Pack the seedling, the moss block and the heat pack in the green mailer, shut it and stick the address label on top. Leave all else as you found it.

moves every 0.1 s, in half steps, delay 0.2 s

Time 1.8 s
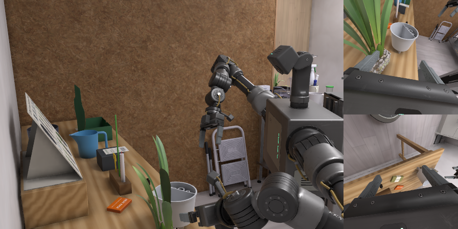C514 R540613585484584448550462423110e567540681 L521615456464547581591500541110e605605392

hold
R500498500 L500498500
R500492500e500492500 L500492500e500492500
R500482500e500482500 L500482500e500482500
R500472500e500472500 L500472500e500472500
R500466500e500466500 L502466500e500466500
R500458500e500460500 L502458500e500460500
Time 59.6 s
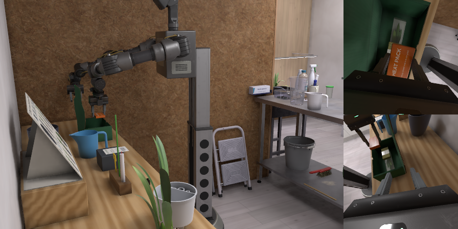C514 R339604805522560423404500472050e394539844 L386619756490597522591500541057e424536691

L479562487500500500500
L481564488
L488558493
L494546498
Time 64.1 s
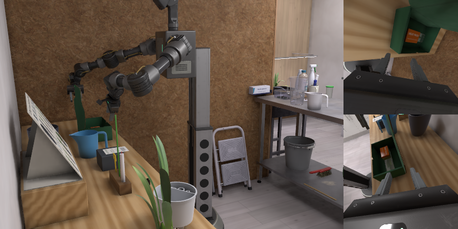C514 R339604804522560423404500472050e394539844 L409613724470581551460441570055e468554639

L509496467519472486500
L503494467519472486496
L498494467519472484500
L495494465519472484500
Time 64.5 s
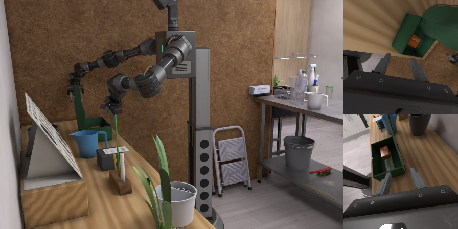C514 R339604804522560423404500472050e394539844 L411612717467577555441438551055e477554634

L487490469519474484500
L481488473519474484500
L477488478521474485500
L473490480522474483500
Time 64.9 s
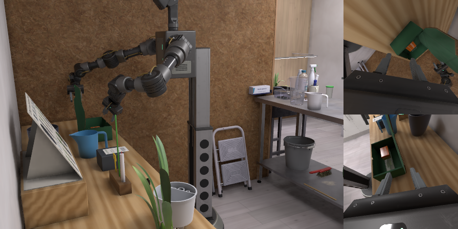C514 R339604804522560423404500472050e394539844 L409611710465573559425440528051e482552631

L470488483520474482500e496494498
L467486486520474482500
L466486488520476482500
L467488491523476481500
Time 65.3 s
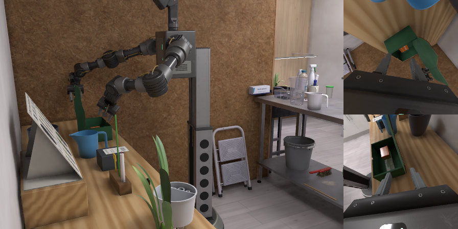C514 R339604804522560423404500472050e394539844 L403608706461568563415448503051e482552631

L467488491523476481500
L465488490521476481500
L464490492520478482500
L465492496523478481500
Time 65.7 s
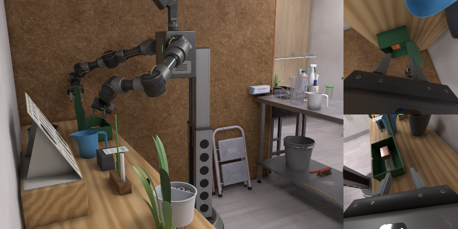C514 R339604804522560423404500472050e394539844 L396605704459563566410462480051e480553632

L466494499523478481500
L469496502521480481500
L472502510521480481500
L475506514521480481500
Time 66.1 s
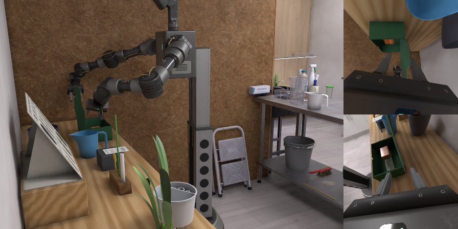C514 R339604804522560423404500472050e394539844 L388604703457557569410480460051e476556635

L481508514517484485500
L485506509513490490500
L493504506
L499500502501498498500
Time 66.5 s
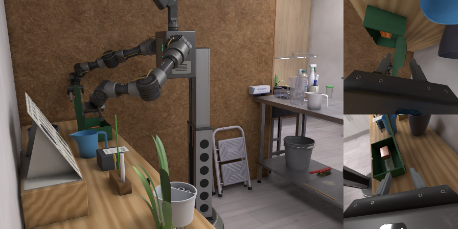C514 R339604804522560423404500472050e394539844 L384605706455553572415498448051e474559638

hold
hold
R503512486500500500496 L492510514500500500495
R505524472501500498493 L483520525500500500492
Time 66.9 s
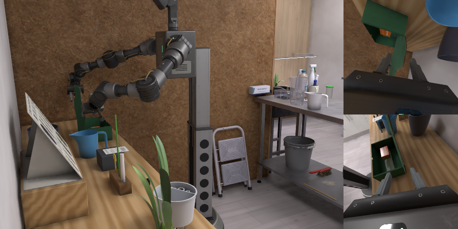C514 R339604804522560423404500472050e394539844 L383605706455553572416500446051e474560638

R507528468 L481522531
R506524470500500500492 L483520525500500500497
R506520474 L486516523
R506514481 L491512518
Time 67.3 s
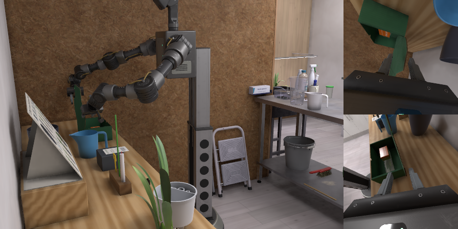C514 R340609799523560424404501472040e395543840 L380609711455553572416500446040e470563643

R505508489 L495506511
L498502504
hold
R499500502500500500460 L500500500499500502460
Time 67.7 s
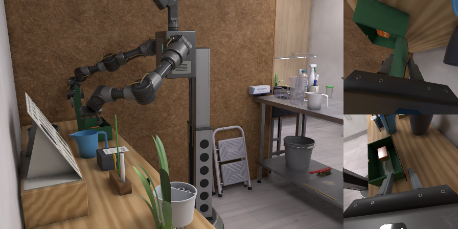C514 R341612796523560423404500472040e396544838 L378611714455553572416501446040e468564645

hold
R502500501 L500500500500500500500
hold
hold
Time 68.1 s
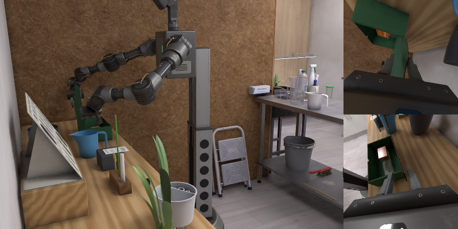C514 R341612796523560423404500472023e396544838 L378611714454553572416500446021e468564645

hold
hold
hold
Re498494510
Re497490523
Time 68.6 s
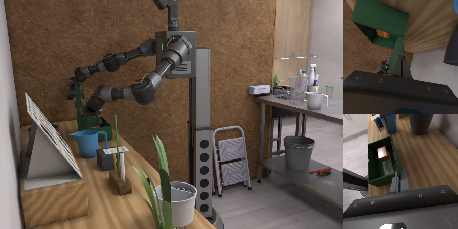C514 R341612796523560423404500472002e396544838 L378611714454553572416500446002e468564645

Re497488529
R499500502500502500500 L502500501500498500500
R501500503500508500500 L504500502500494500500
R506500502501514498500 L506500502500488500500
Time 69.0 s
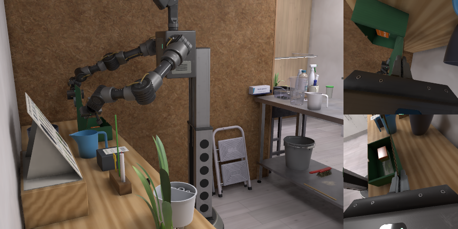C514 R341612796523560423404500472002e395542843 L378611714454553572416500446002e468564645

R509502504501518498500 L507500505500482500500
R512502503501520498500 L508500506500478500500
R514502502499526497500 L510500508501474498500
R516502502499530497500 L509500510501470498500
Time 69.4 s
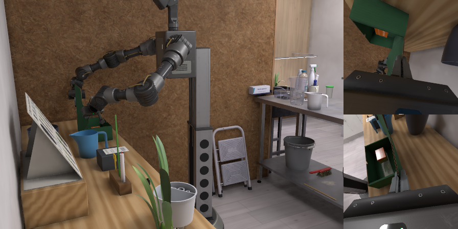C514 R342612796514561422402500482003e396539856 L379611715447553567421500438002e473567644

R519502501498532499500 L510500513500468500500
R519502501498534499500 L509500515500466500500
R520502499498536499500 L508500516501464498500e519530517
R520500498498538499500 L508500518503462499500e514532523
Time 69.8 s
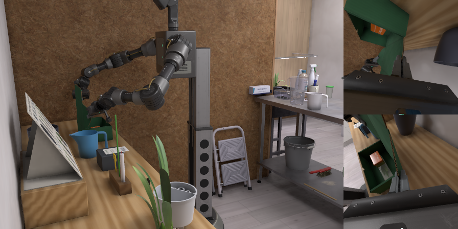C514 R346612796496561421400500504003e405546877 L382611717434553553437499422003e480573645

R519500497498536499500 L506500518502464501500e515540532
R518500494498536499500 L505500519500464500500e511546541
R518500492498536499500 L503500519502464501500
R518500492498536499500 L502498520502464501500
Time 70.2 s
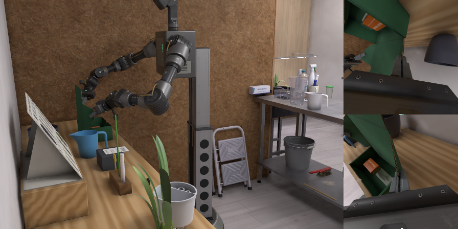C514 R349612796475561425405500532003e414552888 L383611721422553533461499408003e484582652

R517500490498536499500 L500498522502462501500
R515500489498534499500 L500498522502464501500
R515502489498532499500 L501498520502468501500e485546593
R513502488497530501500 L499498519501470503500e476540607
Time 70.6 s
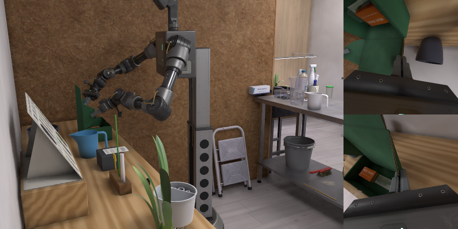C514 R353612794455561435418500557003e419557891 L384611724416553510489500401003e484593667

R512502487497530501500 L499500519501468503500e468536625
R512502486497530503500 L501500520501466503500e472530638
R514502486496530505500 L500502522498466506500e488524640
R516504487494528508500 L502504520497468507500e508520629
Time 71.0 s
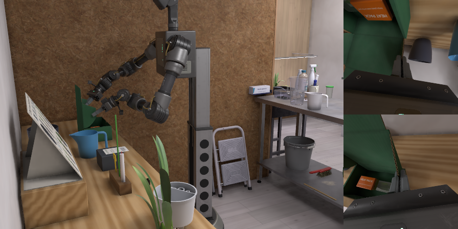C514 R356612792440561448434500575003e421563888 L384611728415552490512500401003e479601692

R517506490493524512500 L506504518497474512500e522516604
R517508490490520513500 L507506514497478514500e529512581
R518510494489516517500 L508508512495482517500e533508561
R517514496488514519500 L510512513492486520500e539508548
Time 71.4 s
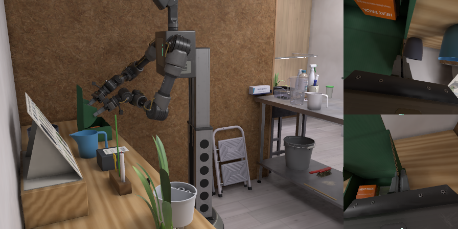C514 R359613790426555460452499588002e425572884 L385613732417546470534500406002e483604715

R517518501486510523500e533546477 L512514513490490524500e542510535
R516518502488506525500e533542479 L513514510489494526500e543510526
R516520504487502527500 L513516510489498526500e544508520
R515520506489502526500 L514518508489500526500e541506517
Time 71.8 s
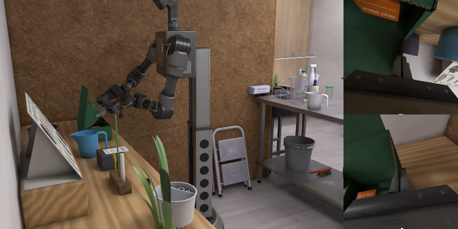C514 R362616789416540463460501592002e432582879 L387616734414531459543500410002e491606724

R515520506490500524500 L512518507490500524500e533504516
R511518505491500522500 L510516506492500520500e521502511
R507516503493500517500 L507512505491500516500e505500504
R506512502495500513500 L505510504495500511500e496500498
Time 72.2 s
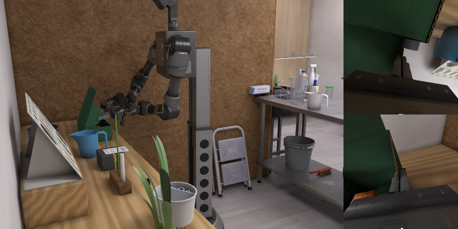C514 R365620791410521461461502592002e439588876 L390619736411511457544502410002e498607727

L502504501497500507500e495500496
R503502499500500504500 L500502500
hold
L500498500500500500500
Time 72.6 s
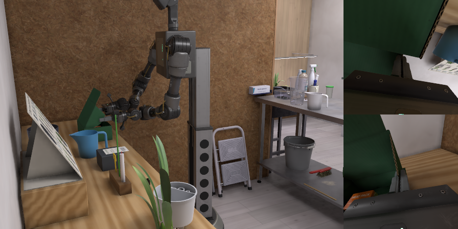C514 R366621791409513461461502592002e441590874 L391621736410503457543501410002e497607727

hold
hold
L500500500500500500528
hold
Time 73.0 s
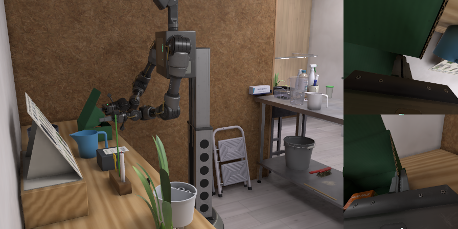C514 R366621791409513461461502592002e441591874 L391621736410503457543501410002e497607727

hold
hold
hold
hold
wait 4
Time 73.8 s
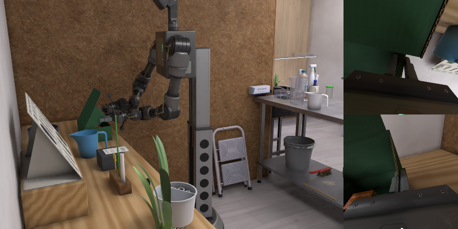C514 R366622791409513461461501592002e441591874 L391621736410503457543501410031e497607727

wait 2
L502500501
L509500504500508500503
L517498507500516500506
L525498508500526500500
L530498512500532500504
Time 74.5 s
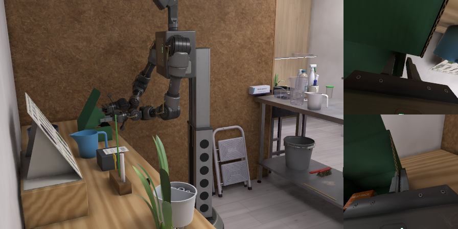C514 R366622791409513461461501592002e441591874 L392621737408503460540501408034e500608723

L537500515499536502500
L541498517497536503500
L545494516493536506500
L549488518489536506500
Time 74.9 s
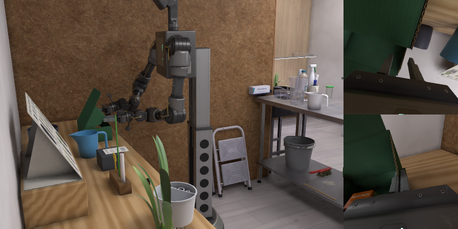C514 R366622791409513461461501592002e441591874 L399621740402503482518501402041e508609705

L548476515486536507500e515482405
L543462511487534510500e505476403
L532454507487534510500
L524448504487534510503
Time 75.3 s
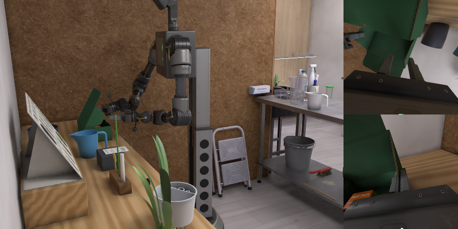C514 R366622791409513461461501592002e441591874 L409617743400498509491493401041e512606685

L514446497487536510500
L504446491487534510500
L492450482487534510500
L484456476487536510500
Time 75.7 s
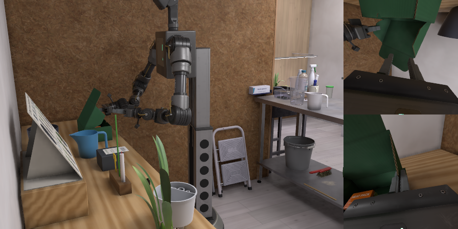C514 R366622791409513461461501592002e441591874 L414606744406494534468483407044e509597665

L476462473485536509500
L473464472485534509500
L469466470488534508500
L468470472488534508500
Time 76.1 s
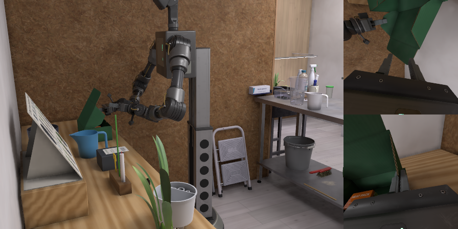C514 R366622791409513461461501592002e441591874 L410597739418492557447471420044e499583647

L468470472485534509500
L468472472485534509500
L467472476486534507500
L466474484486534507500e441446485
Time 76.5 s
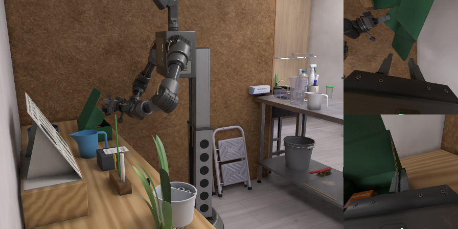C514 R366622791409513461461501592002e441591874 L404591733435494576432460439044e490569638

L468482510489530506500e436462502
L471490538491524505500
L474496554494516504500
L475500557497506501493
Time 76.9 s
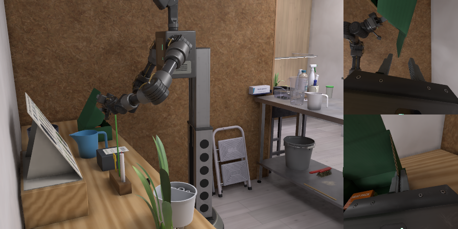C514 R366622791409513461461501592002e441590874 L397586732455499589422452460044e477561638

L478500547
L486500535
L492500520
hold
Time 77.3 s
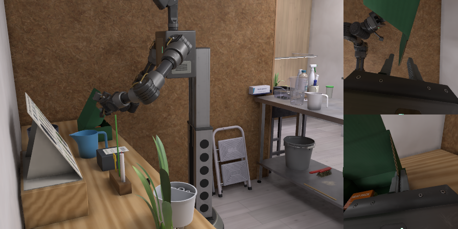C514 R366622791409513461461501592002e441590874 L392586743459500591421450464037e470564644

hold
L501498498500500500464
hold
R500500500 L500500500
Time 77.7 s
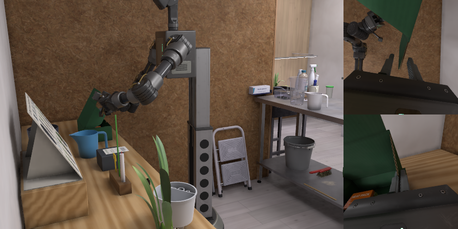C514 R366622791409513461461501592002e441590874 L391586745459500591421450464037e469564645

hold
hold
hold
hold
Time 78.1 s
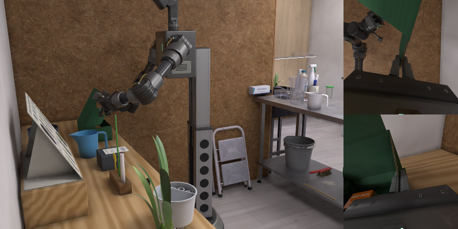C514 R366622791409513461461501592002e441590874 L391586745459500591421450464003e469564645

hold
L502502501498500506500
L506504502495500511500
L507506503492500519500
L509508504490500524500
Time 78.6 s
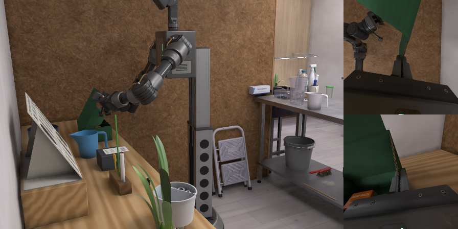C514 R366622791409512461461501592002e441590874 L392586745459500591422448465003e469564644

L511510505486500529500
L511512505484500533500
L511514505484500534500
L511514505484500534500
